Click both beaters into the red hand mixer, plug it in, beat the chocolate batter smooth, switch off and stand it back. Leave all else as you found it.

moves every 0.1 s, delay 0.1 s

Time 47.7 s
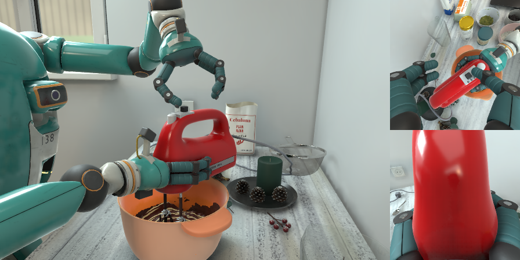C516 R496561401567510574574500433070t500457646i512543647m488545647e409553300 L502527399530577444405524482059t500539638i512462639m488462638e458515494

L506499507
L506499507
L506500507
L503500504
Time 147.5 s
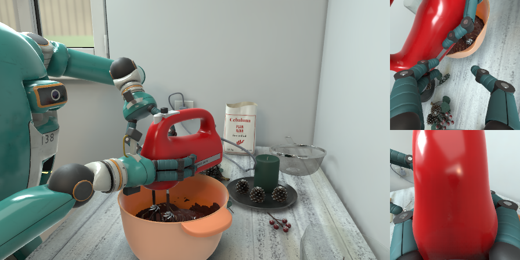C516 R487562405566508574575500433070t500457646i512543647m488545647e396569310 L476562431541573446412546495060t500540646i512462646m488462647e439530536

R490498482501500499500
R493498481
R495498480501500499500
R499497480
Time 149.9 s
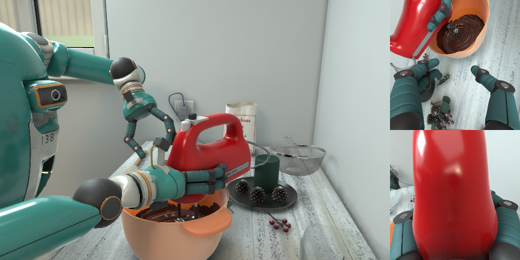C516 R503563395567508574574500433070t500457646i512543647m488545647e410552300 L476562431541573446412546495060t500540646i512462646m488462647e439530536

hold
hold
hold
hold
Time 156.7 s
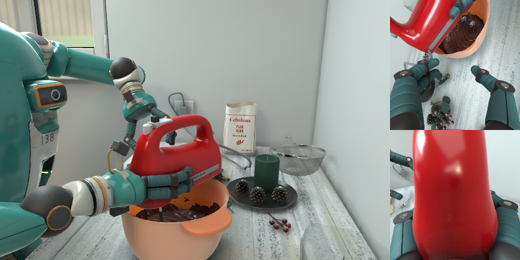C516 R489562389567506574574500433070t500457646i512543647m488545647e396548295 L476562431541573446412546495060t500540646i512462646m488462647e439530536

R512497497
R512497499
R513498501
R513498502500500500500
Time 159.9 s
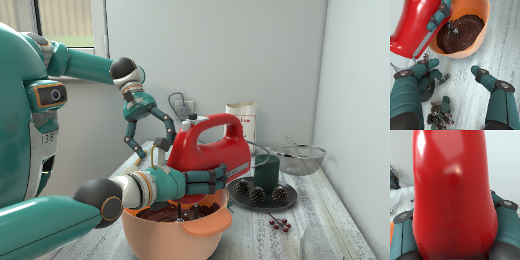C516 R503563395567508574574500433070t500457646i512543647m488545647e411551300 L476562431541573446412546495060t500540646i512462646m488462647e439530536

hold
hold
hold
hold
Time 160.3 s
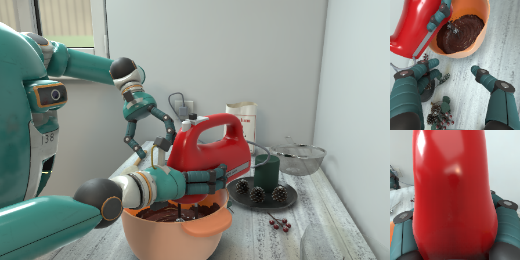C516 R503563395567508574574500433070t500457646i512543647m488545647e411551300 L476562431541573446412546495060t500540646i512462646m488462647e439530536

hold
hold
hold
hold
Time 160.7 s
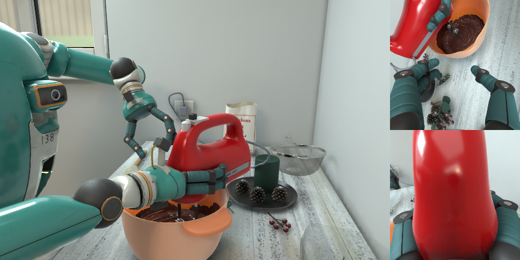C516 R503563395567508574574500433070t500457646i512543647m488545647e411551300 L476562431541573446412546495060t500540646i512462646m488462647e439530536

hold
hold
hold
hold
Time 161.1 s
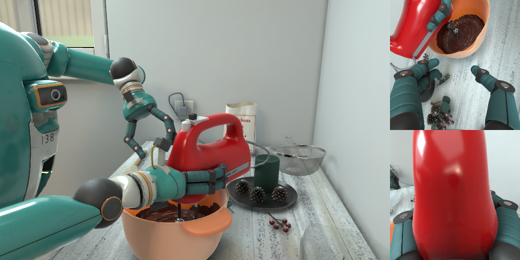C516 R503563395567508574574500433070t500457646i512543647m488545647e411551300 L476562431541573446412546495060t500540646i512462646m488462647e439530536

hold
hold
hold
hold
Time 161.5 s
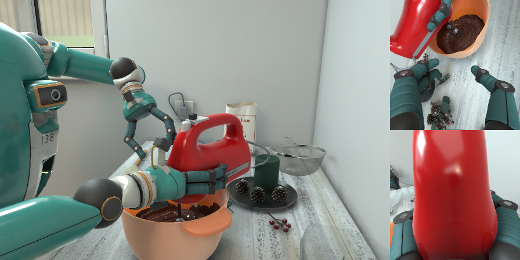C516 R503563395567508574574500433070t500457646i512543647m488545647e411551300 L476562431541573446412546495060t500540646i512462646m488462647e439530536

hold
hold
hold
hold
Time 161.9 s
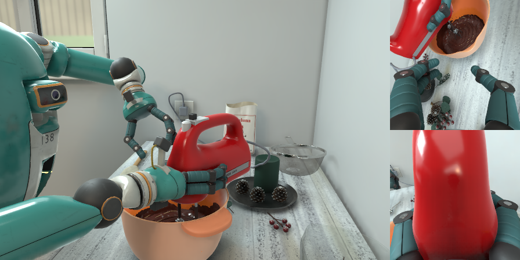C516 R503563395567508574574500433070t500457646i512543647m488545647e411551300 L476562431541573446412546495060t500540646i512462646m488462647e439530536

hold
hold
hold
hold
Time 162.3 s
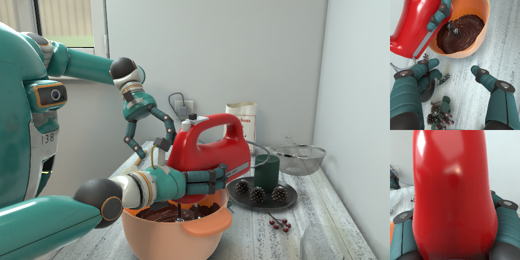C516 R503563395567508574574500433070t500457646i512543647m488545647e411551300 L476562431541573446412546495060t500540646i512462646m488462647e439530536

hold
hold
hold
hold
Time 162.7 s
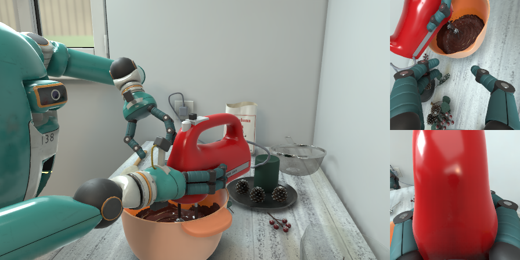C516 R503563395567508574574500433070t500457646i512543647m488545647e411551300 L476562431541573446412546495060t500540646i512462646m488462647e439530536

hold
hold
hold
hold
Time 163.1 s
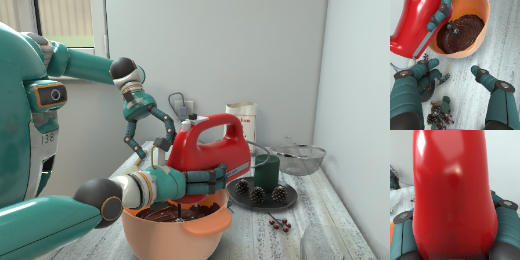C516 R503563395567508574574500433070t500457646i512543647m488545647e411551300 L476562431541573446412546495060t500540646i512462646m488462647e439530536

R505498508
R510498517500500500500
R511498524
R507498527499500500500
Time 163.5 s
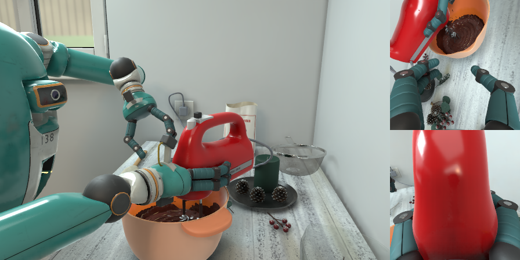C516 R507563402566508574575501433070t500457646i512543647m488545647e415557305 L476562431541573446412546495060t500540646i512462646m488462647e439530536

R499498528
R490497527
R480497521
R472498512
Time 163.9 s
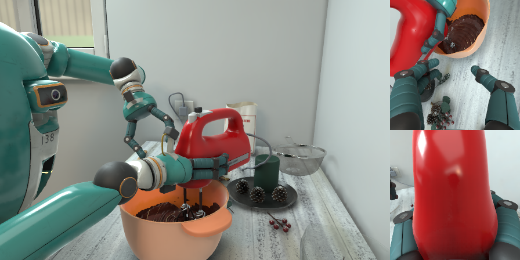C516 R502563413566509574574500433070t500457646i512543647m488545647e413570316 L476562431541573446412546495060t500540646i512462646m488462647e439530536

R468498502
R470498493501500499500
R475498488502500499500
R479498485
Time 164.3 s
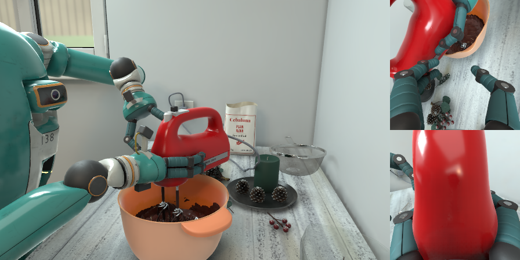C516 R491563410567508574574500433070t500457646i512543647m488545647e401572314 L476562431541573446412546495060t500540646i512462646m488462647e439530536

R484497484
R487498483501499499500
R490498483
R493498484501500499500
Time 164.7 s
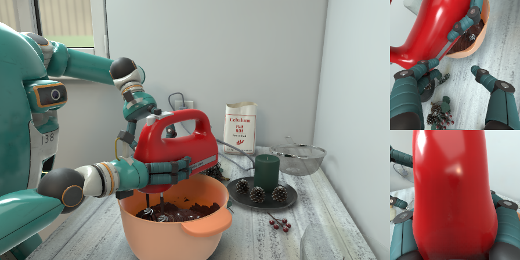C516 R485562402566507574575500433070t500457646i512543647m488545647e394564306 L476562431541573446412546495060t500540646i512462646m488462647e439530536

R495498486
R497498486
R500498486
R502498487501500499500
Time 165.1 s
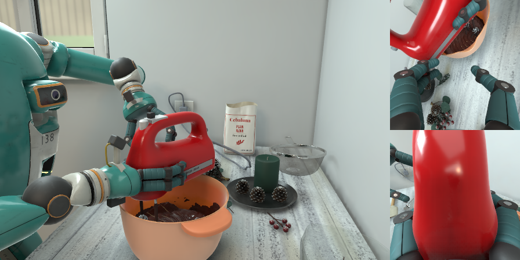C516 R484562396567507574574500433070t500457646i512543647m488545647e392557300 L476562431541573446412546495060t500540646i512462646m488462647e439530536

R503498489
R503498490
R505497491
R506498492
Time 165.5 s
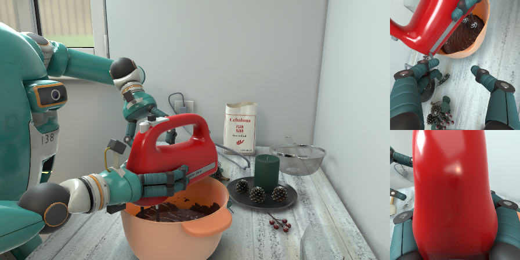C516 R486562391567506574574501433070t500457646i512543647m488545647e393550296 L476562431541573446412546495060t500540646i512462646m488462647e439530536

R508498494
R509497495
R510497496
R510498497
